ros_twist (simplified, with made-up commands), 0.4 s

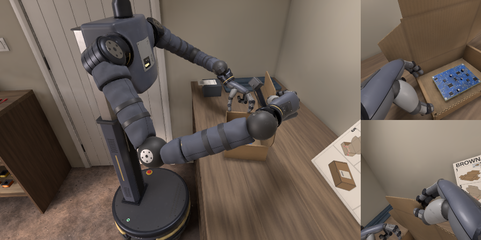R 609 -142 1123, -10 93 -35, 93 21 29, 0, tips 17 37 124, 24 53 125, 6 49 125, -10 41 57, -22 41 52. L 520 63 952, 1 -47 -88, -99 9 -7, 72, tips 15 -3 125, 24 -90 125, 6 -91 125, -10 -40 66, -21 -39 60. Base. Camera 442 -782 1439, -20 81 -55, 98 21 -5

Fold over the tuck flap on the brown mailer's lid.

right_twist: {linear: {x: -0.021, y: -0.001, z: -0.021}, angular: {x: 0.13, y: -1.06, z: 0.36}}
right_gripper: {position: 0.000}
right_thumb: {thumb_x: -0.003, thumb_y: 0.003, thumb_z: -0.001}
right_index: {index_x: -0.001, index_y: -0.003, index_z: -0.001}
right_middle: {middle_x: 0.001, middle_y: 0.005, middle_z: 0.001}
right_ring: {ring_x: -0.002, ring_y: 0.004, ring_z: -0.003}
right_little: {little_x: 0.000, little_y: 0.000, little_z: 0.000}
left_twist: {linear: {x: 0.000, y: 0.000, z: 0.000}, angular: {x: 0.00, y: 0.00, z: 0.00}}
left_gripper: {position: 0.073}
left_thumb: {thumb_x: 0.000, thumb_y: 0.000, thumb_z: 0.000}
left_index: {index_x: 0.000, index_y: 0.000, index_z: 0.000}
left_middle: {middle_x: 0.000, middle_y: 0.000, middle_z: 0.000}
left_ring: {ring_x: 0.000, ring_y: 0.000, ring_z: 0.000}
left_little: {little_x: 0.000, little_y: 0.000, little_z: 0.000}
cmd_vel: {linear: {x: 0.000, y: 0.000}, angular: {z: 0.000}}
